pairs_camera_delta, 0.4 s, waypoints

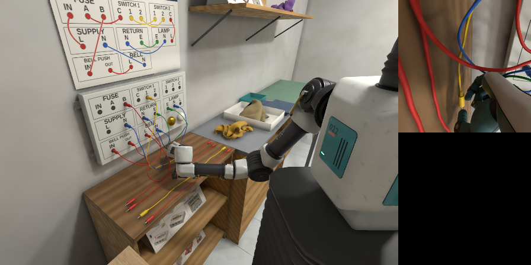R -99 122 1038, 32 24 92, -89 -26 38, 9, tips 18 30 106, 18 64 106, 7 43 74, -10 41 66, -22 39 59. Base. Camera 1404, 0 -88 -47

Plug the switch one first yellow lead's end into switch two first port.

position x=-2 y=-3 z=+0 rotation rx=-0.6 ry=+2.9 rz=+0.3 grip=+1 thumb thumb_x=+0 thumb_y=+0 thumb_z=+0 index index_x=-1 index_y=+2 index_z=+5 middle middle_x=+0 middle_y=+0 middle_z=+0 ring ring_x=+0 ring_y=+0 ring_z=-1 little little_x=+0 little_y=+0 little_z=+0 | base forward=+0 left=+0 turn_left=+0.0
